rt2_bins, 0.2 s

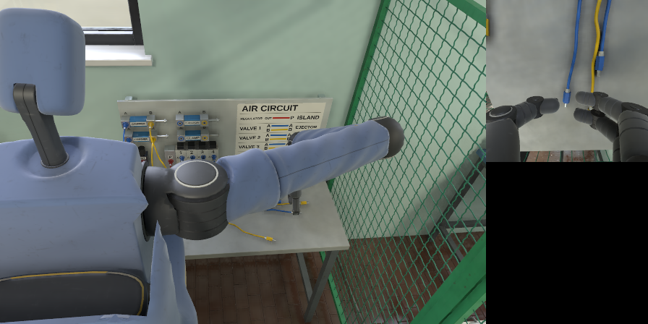R 606 -660 49, -2 -13 -99, 99 -12 -1, 23, tips 0 -23 158, 15 22 160, -15 22 160. Base. Camera -428 -253 1289, 73 -11 -68, -11 -99 5

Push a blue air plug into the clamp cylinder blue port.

0 129 127 115 128 128 128 216 128 128 128 128 128 128 128 128 128 128 128 128
